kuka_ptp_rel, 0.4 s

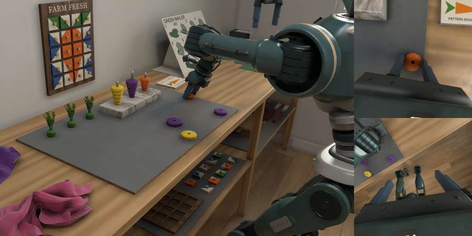R joints 129 35 -100 101 -56 97 -115, 396 -130 1143, 0 0 -100, 0 -100 0, 110. L joints 89 7 -113 68 -109 61 80, 603 25 826, 42 6 -91, 15 -99 1, 45. Torso joints 362. Base. Camera -383 1031 1366, 66 -63 -42, -67 -74 6

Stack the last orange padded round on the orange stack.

L: PTP_REL {A1 2.62, A2 1.74, A3 1.45, A4 1.72, A5 1.79, A6 1.91, A7 -1.73}
L: GRIP(34.9)
